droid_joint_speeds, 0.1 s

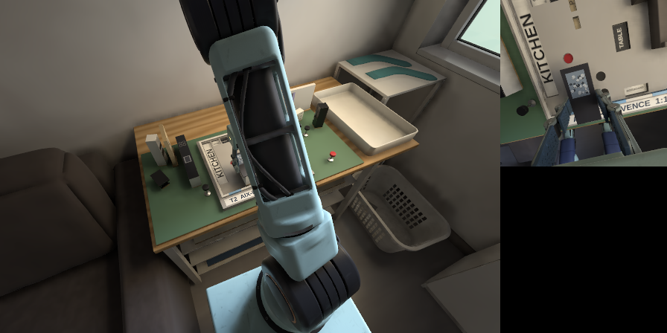R joints -11 34 -22 113 22 36 -30, 472 -56 109, 0 1 -100, 6 -100 -1, 50. Torso joints 380. Base. Camera -9 108 730, 58 -22 -78, -36 -93 0

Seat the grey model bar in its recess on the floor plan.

[-0.03, 0.06, 0.00, -0.02, -0.01, -0.04, 0.04, 0.71, 0.000, 0.000, 0.000, 0.00]
